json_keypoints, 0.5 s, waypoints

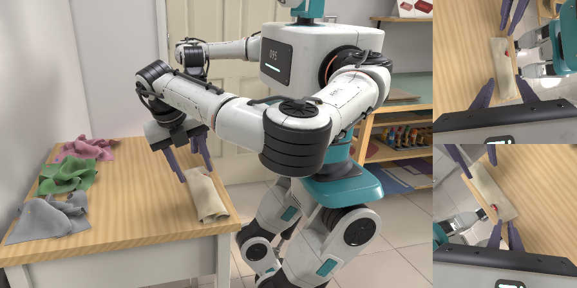R 344 -33 877, 0 24 -97, 74 -66 -16, 17. L 378 125 895, -30 -25 -92, -95 -1 31, 60. Base. Camera 471 790 1270, -19 -89 -41, -98 21 0
{"right": {"points": [344.2, -61.4, 993.3, 330.1, -20.9, 879.7, 357.3, -45.1, 873.7]}, "left": {"points": [414.3, 154.0, 1005.9, 340.2, 124.2, 907.8, 416.4, 124.9, 882.8]}, "base": [0.0, 0.0, 0.000]}

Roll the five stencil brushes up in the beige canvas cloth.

{"right": {"points": [336.3, -43.8, 988.9, 328.4, -6.5, 873.9, 343.4, -35.3, 868.3]}, "left": {"points": [414.4, 154.1, 1006.6, 340.4, 124.1, 908.5, 416.6, 124.9, 883.5]}, "base": [-0.1, 0.0, 0.000]}
